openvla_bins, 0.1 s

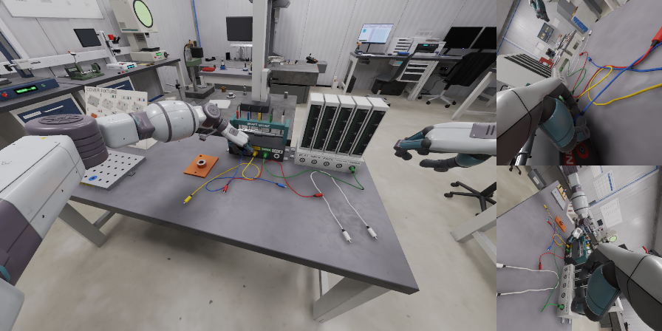R 430 -14 432, 12 31 94, -85 -46 26, 9, tips 24 37 133, 26 79 135, 8 54 93. L -18 -65 850, 27 52 81, -89 -19 41, 0, tips 32 -45 133, 27 -71 135, 9 -56 78. Base. Camera 534, 0 -76 -65

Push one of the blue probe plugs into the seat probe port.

128 128 128 128 128 128 20 128 128 128 128 128 128 128 128 128 128 128 128 128 128 128 0 128 128 128 128 128 128 128 128 128 128 128 128
